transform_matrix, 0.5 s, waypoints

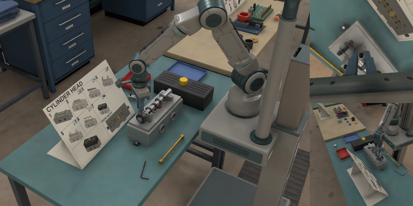R 434 285 154, 0 0 -100, 82 -57 0, 14. Camera -289 1296 1144, 43 -66 -61, -84 -54 0
matrix: 0.570 0.822 -0.002 0.434 0.822 -0.570 -0.003 0.285 -0.003 0.000 -1.000 0.154; gripper: 0.014

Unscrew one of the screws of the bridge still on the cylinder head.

matrix: 0.570 0.822 -0.001 0.434 0.822 -0.570 -0.002 0.285 -0.002 0.000 -1.000 0.156; gripper: 0.022
